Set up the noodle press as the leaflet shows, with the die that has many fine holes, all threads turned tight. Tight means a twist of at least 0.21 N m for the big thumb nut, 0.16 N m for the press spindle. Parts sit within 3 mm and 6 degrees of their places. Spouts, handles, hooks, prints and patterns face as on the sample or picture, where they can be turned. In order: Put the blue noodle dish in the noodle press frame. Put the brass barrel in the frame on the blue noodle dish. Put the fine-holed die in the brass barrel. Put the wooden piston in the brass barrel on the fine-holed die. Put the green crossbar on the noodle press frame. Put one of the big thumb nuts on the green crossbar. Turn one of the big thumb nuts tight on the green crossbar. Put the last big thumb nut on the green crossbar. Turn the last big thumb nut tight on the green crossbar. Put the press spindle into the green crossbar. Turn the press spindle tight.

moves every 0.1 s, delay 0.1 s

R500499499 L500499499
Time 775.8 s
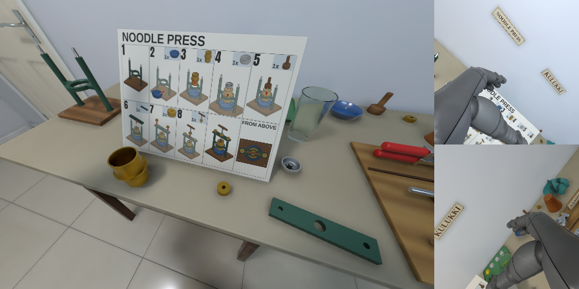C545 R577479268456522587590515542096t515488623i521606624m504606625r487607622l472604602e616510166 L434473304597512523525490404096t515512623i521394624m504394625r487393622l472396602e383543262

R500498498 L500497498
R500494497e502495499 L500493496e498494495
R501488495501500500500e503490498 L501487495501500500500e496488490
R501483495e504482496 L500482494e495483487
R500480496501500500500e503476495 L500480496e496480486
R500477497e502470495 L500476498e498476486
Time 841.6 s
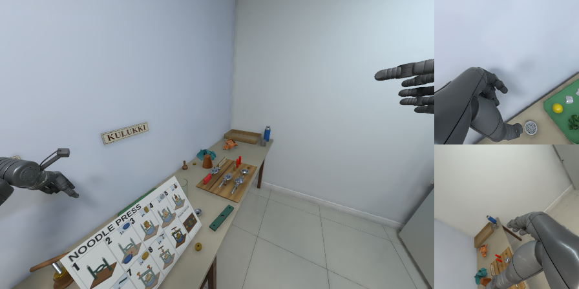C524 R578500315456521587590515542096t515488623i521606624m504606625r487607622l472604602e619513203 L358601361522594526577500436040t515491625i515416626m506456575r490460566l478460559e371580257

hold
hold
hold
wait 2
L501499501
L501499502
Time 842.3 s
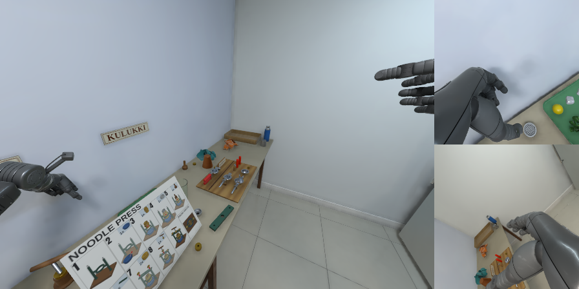C524 R578500315456521587590515542096t515488623i521606624m504606625r487607622l472604602e619513203 L358604362522594527577500437040t515491625i515416626m506456575r490460566l478460559e372582258

hold
hold
hold
L502499501e498495499
Le496489497
Le494482495
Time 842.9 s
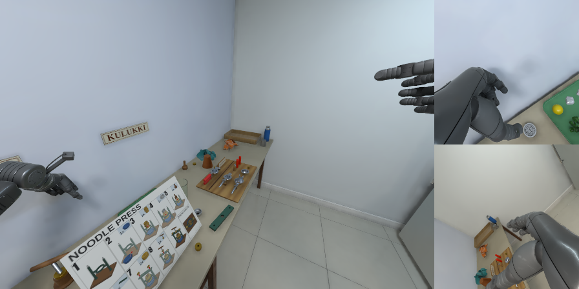C524 R578500315456521587590515542096t515488623i521606624m504606625r487607622l472604602e619513203 L358604363522594527577500437040t515491625i515416626m506456575r490460566l478460559e372581259

Le494481495
Le495482495
Le496484496
Le497486497
Le497486497
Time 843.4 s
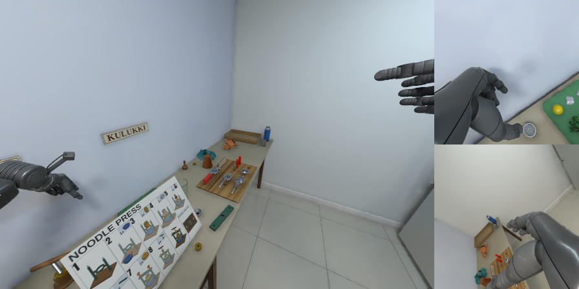C524 R578500315456521587590515542096t515488623i521606624m504606625r487607622l472604602e619513203 L358604363521594527577500437040t515491625i515416626m506456575r490460566l478460559e370573257

hold
Le498487497
hold
Le498486499
hold
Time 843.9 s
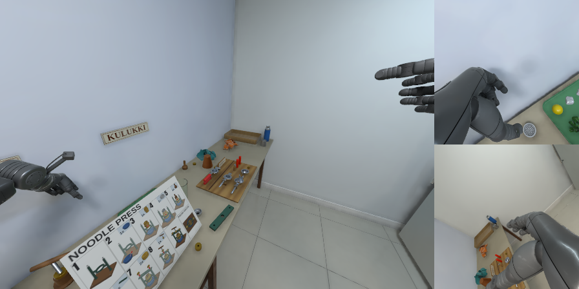C524 R578500315456521587590515542096t515488623i521606624m504606625r487607622l472604602e619513203 L358603363522594527577500437040t515491625i515416626m506456575r490460566l478460559e368567255

hold
hold
hold
L500506500
L501514501
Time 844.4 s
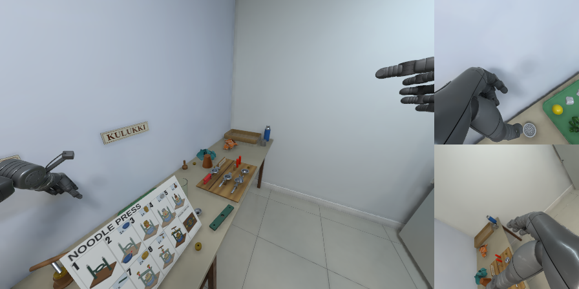C524 R578499315456521587590515542096t515488623i521606624m504606625r487607622l472604602e619512203 L358603363522594527577500437040t515491625i515416626m506456575r490460566l478460559e368564255

L501524501
L501531501
L501541500e501506501
L501548500e502508503
L501554501e503510506
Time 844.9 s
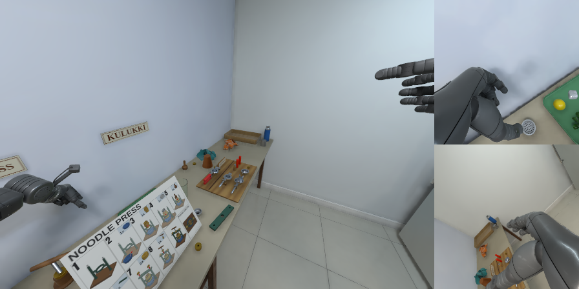C524 R578500315456521587590515542096t515488623i521606624m504606625r487607622l472604602e619513203 L358619363522594527577500437040t515491625i515416626m506456575r490460566l478460559e368567255

L501558501e504513509
L501555501e505514511
L501547500e506515510
L501538500
L501530500
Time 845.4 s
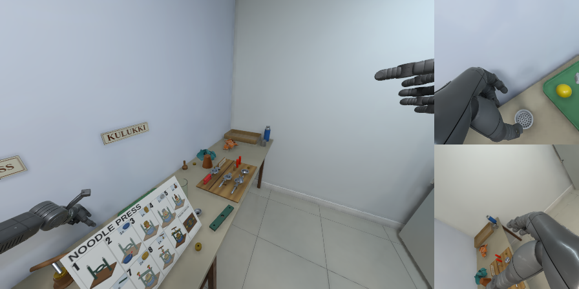C524 R578500315456521587590515542096t515488623i521606624m504606625r487607622l472604602e619513203 L358645363522594526577500437040t515491625i515416626m506456575r490460566l478460559e371574259

L501521501500500500500
L501514501
L500506501
hold
hold
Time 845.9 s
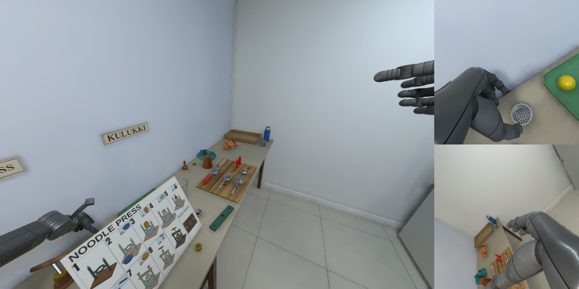C524 R578500315456521587590515542096t515488623i521606624m504606625r487607622l472604602e619513203 L358654363522594527577500437040t515491625i515416626m506456575r490460566l478460559e373578262

hold
L502505501
L503512502
L505520504
L504524505
L505525505
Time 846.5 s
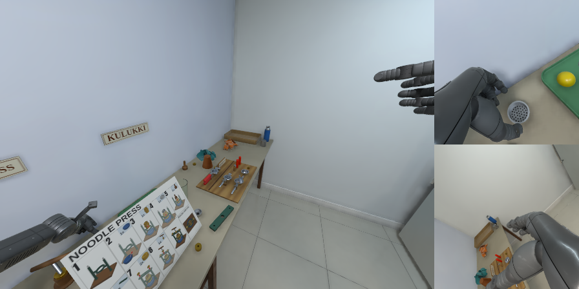C524 R578500315456521587590515542096t515488623i521606624m504606625r487607622l472604602e619513203 L359660364522594527577500437040t515491625i515416626m506456575r490460566l478460559e374580264

L504522504
L503515503
L502509502
L501503501
hold
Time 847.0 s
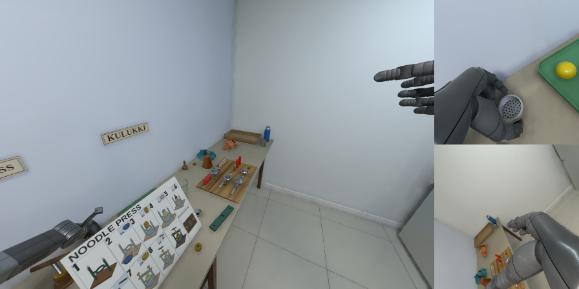C524 R578500315456521587590515542096t515488623i521606624m504606625r487607622l472604602e619513203 L361668365522594526577500437040t515491625i515416626m506456575r490460566l478460559e378586268

hold
Lt500497500i500501500
Lt500495500i500504500
hold
Lt500496500i500504500
Lt500497500i500505500
Lt500497500i500505500
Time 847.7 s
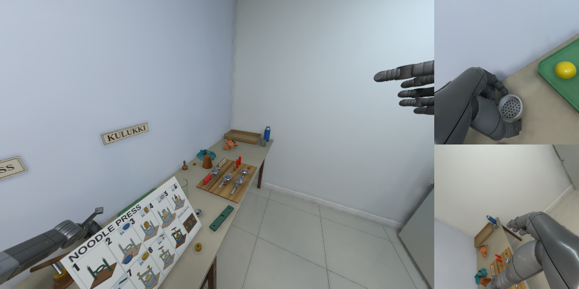C524 R578500315456521587590515542096t515488623i521606624m504606625r487607622l472604602e619513203 L361668365522594527577500437033t516486625i515420626m506456575r490460566l478460559e378586268

Lt500497500i500506500
Lt500496500i500506500
Lt499500500i500501500
Lt500496499i500505499m500500499r500500499
Lt501491499i501509498m500500497r500500497l501500498
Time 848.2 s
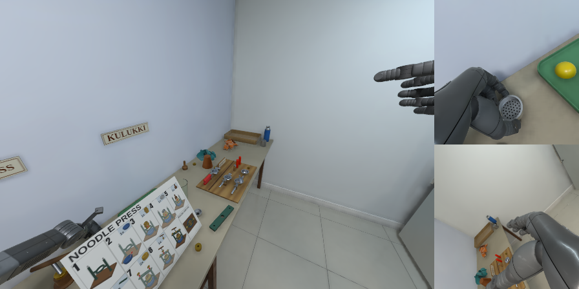C524 R578500315456521587590515542096t515488623i521606624m504606625r487607622l472604602e619513203 L361668365522594527577500437028t515484625i515425626m506456575r490460566l478460559e378586268

Lt501487498i501512497
Lm500500497r500500497l501500497
L501498501t501487498i501512498m500500497r500500497
L501496501m500500497r500500497l500500498
L501491500m500500497r500500497l500500498
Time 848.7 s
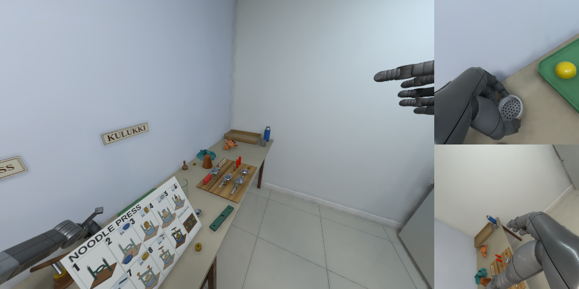C524 R578500315456521587590515542096t515488623i521606624m504606625r487607622l472604602e619513203 L361668365522594526577500437026t515483624i515426625m506456570r490460562l479460556e378586268

L500486500
L502479501500499500500m500500497r500499497l500499498
L503473502500497500500
L506466503500495500500m500500497r500499498l500499498
L508461505500493500500e493482497
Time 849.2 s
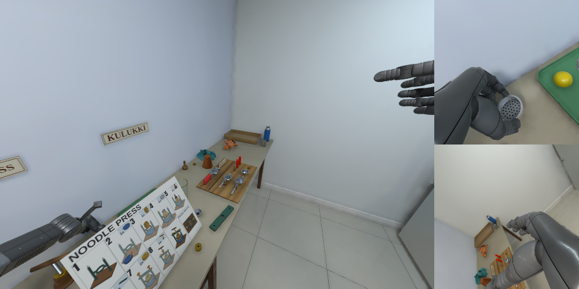C524 R578500315456521587590515542096t515488623i521606624m504606625r487607622l472604602e619513203 L361659366521594527579500439026t515483624i515426625m506456566r490459558l479459553e376583266

L511456507500491500500m500499498r499499498l500499498e495483499
L512453507500489500500e497486502
L513451507500488500500e499488504
L512453507499489500500t500488498m500500499r500498499e501489507
L511457506499490500500e502490509
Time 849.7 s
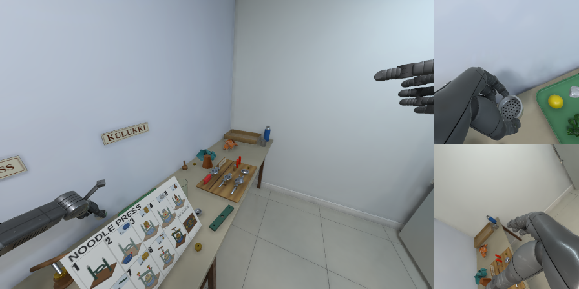C524 R578500315456521587590515542096t515488623i521606624m504606625r487607622l472604602e619513203 L366637369516594531588500453027t515483624i515426625m506455563r490458556l478458551e373575265

L510462506500491500500e502491507
L508470505500493500500
L507476504500494500500
L504485503
hold
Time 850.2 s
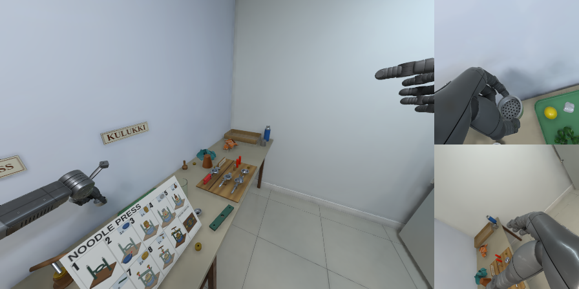C524 R578499315456521587590515542096t515488623i521606624m504606625r487607622l472604602e619513203 L370620371512594532594500466027t515483624i515426625m506455563r490457556l478458551e374570268

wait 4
L501500500
hold
hold
L500499500
hold
hold
B500499503
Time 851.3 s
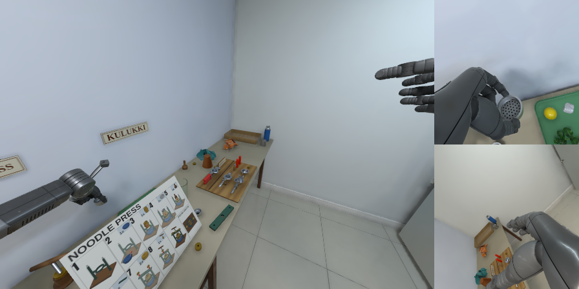C524 R578499315456521587590515542096t515488623i521606624m504606625r487607622l472604602e619513203 L370620371512594532594500466027t515483624i515426625m506455563r490457556l478458551e374570269

B500495510
B501489522
B502482535
B502477546
B503472556
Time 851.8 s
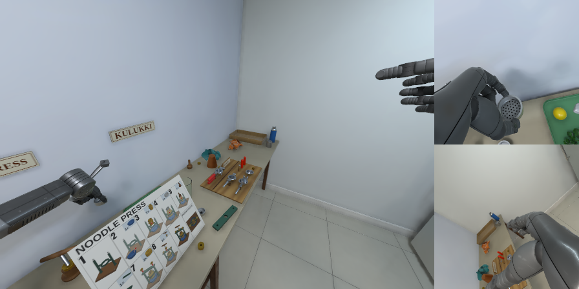C524 R578499315456521587590515542096t515488623i521606624m504606625r487607622l472604602e620513203 L370621371512594532594500466027t515483624i515426625m506455563r490457556l478458551e376570269

B504468564
B504464571
B504462577
B505460581
B506459582
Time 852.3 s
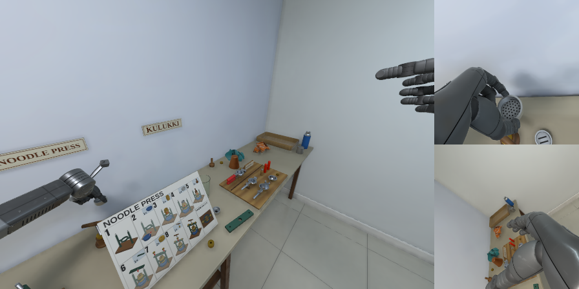C524 R578499315456521587590515542096t515488623i521606624m504606625r487607622l472604602e619513203 L370620371512594532594500466027t515483624i515426625m506455563r490457556l478458551e375570269

B506459582
B505461580
B505463576
B504466570
B504468564
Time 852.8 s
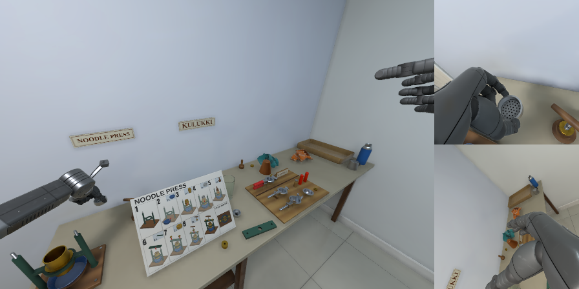C524 R578500315456521587590515542096t515488623i521606624m504606625r487607622l472604602e618513203 L369620371512594532594500466027t515483624i515426625m506455563r490457556l478458551e374570269

B503473555
B502478544
B501484533
B501490520
B501496508
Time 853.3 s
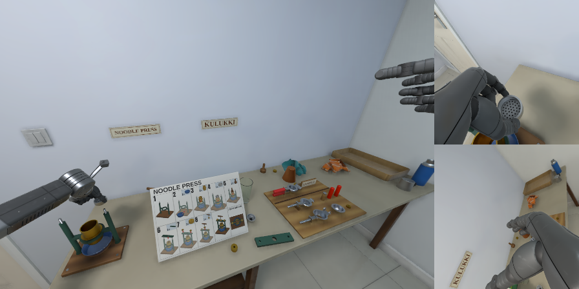C524 R578500315456521587590515542096t515488623i521606624m504606625r487607622l472604602e618513203 L369620371512594532594500466027t515482624i515426625m506455563r490457556l478458551e373570269

Lt502488498
hold
hold
hold
hold
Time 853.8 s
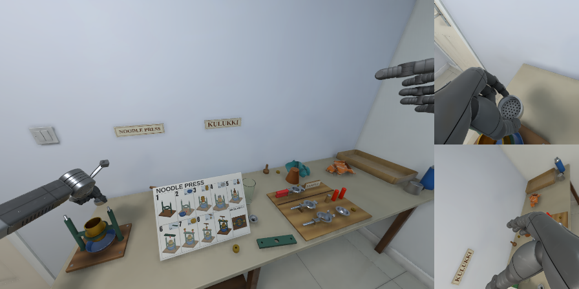C524 R578499315456521587590515542096t515488623i521606624m504606625r487607622l472604602e619513203 L370620371512594532594500466027t516482624i515426625m506455563r490457556l478458551e375570269

hold
hold
hold
L501498494500499500500
L502497487500498500500
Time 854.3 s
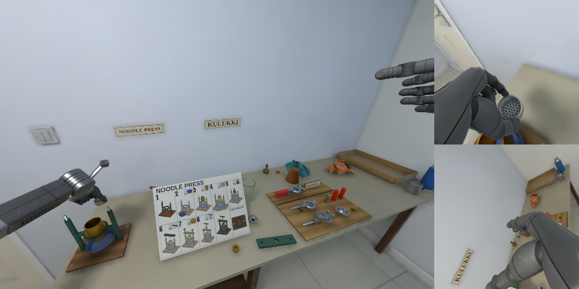C524 R578499315456521587590515542096t515488623i521606624m504606625r487607622l472604602e619513203 L370620371512594532594500466027t516482624i515426625m506455563r490457556l478458551e374570269

L503495477500497500500
L504494471500496500500
L504497464500494500500
L504503463499493500500t499488498
L503513474499495500500
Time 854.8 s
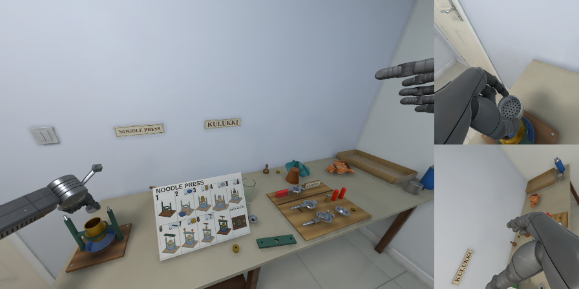C524 R578499315456521587590515542096t515488623i521606624m504606625r487607622l472604602e619513203 L371619358509594534596500473027t516482624i515426625m506455563r490457556l478458551e370569260

L502520488499497500500
L502519497500498500500
L501513501
L501506501500499500500
L501502501
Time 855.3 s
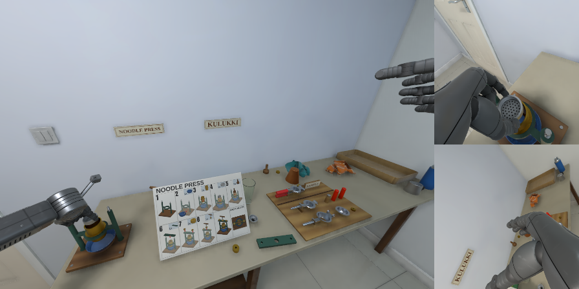C524 R578499315456521587590515542096t515488623i521606624m504606625r487607622l472604602e619513203 L371626352507594534597500478027t515482624i515426625m506455563r490457556l478458551e369570256

hold
hold
hold
L500502501
L500504501t502488499
L500506501
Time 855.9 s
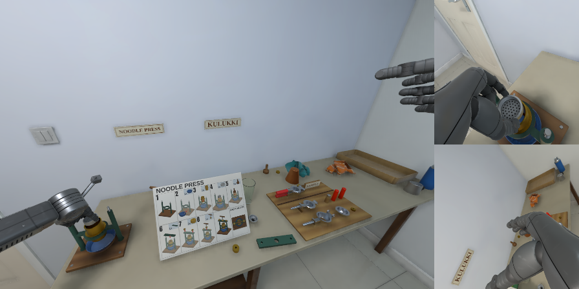C524 R578499315456521587590515542096t515488623i521606624m504606625r487607622l472604602e619513203 L371627353507594534598500478027t515482624i515426625m506455563r490457556l478458551e369570256

L500507501
L500508501
L500507500
L501506500
L501504500
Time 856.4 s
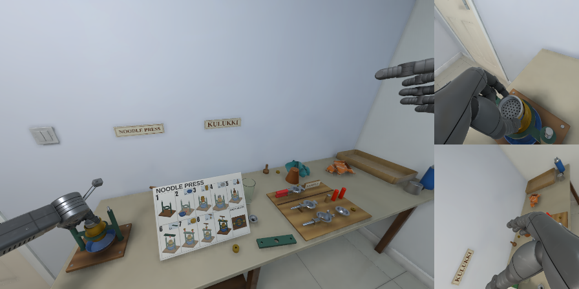C524 R578499315456521587590515542096t515488623i521606624m504606625r487607622l472604602e619513203 L371631353507594534598500478027t516483625i515426625m506455563r490457556l478458551e369571257

L501502501
hold
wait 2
Lt500494499i501506499
Lt500499500i500501500
Lt500501500i500499500
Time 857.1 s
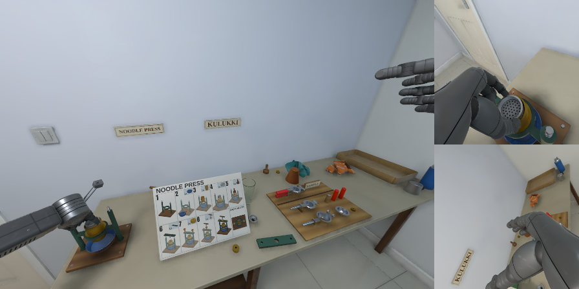C524 R578499315456521587590515542096t515488623i521606624m504606625r487607622l472604602e619513203 L371632353507594533598500478027t516483625i515426625m506455563r490457556l478458551e369571257

Lt500502500i500498500
Lt500502500i500498500
Lt500503500i500498500
Lt500505500i500494500m500501505r500501502l500501501
Lt500503500m500501506r500502506l501502505
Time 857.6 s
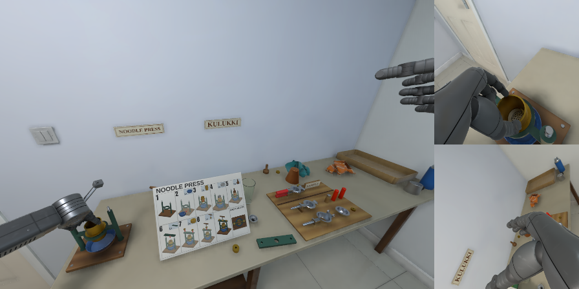C524 R578499315456521587590515542096t515488623i521606624m504606625r487607622l472604602e619513203 L371632353507594534598500478031t515486625i515423626m506455563r490457556l478458551e369571257

Lm500500506r500502504l500501504
Lm500500506r500503504l500501503
Lm500500505r500501505l501502503
Lm500500504
Lm500500502r500499503l501501502
